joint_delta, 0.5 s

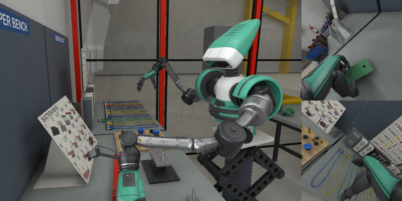R joints 6 61 50 117 73 -106 4, 377 -480 224, 0 0 -100, 100 0 0, 96, tips 15 -12 123, 21 106 124, 4 106 125, -13 107 122, -28 104 102. L joints 71 36 -49 52 21 -95 88, 637 458 5, 0 0 -100, -10 -99 0, 27, tips 16 -19 107, 16 -76 108, 6 -45 64, -10 -43 57, -22 -42 51. Torso joints 230. Base. Camera 687 1006 463, -21 -96 -20, -98 22 1

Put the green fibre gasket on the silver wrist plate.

Rt500500500 L446604526738557486397485t500492498i501508498m500500500r500500500l500500501 B500500500
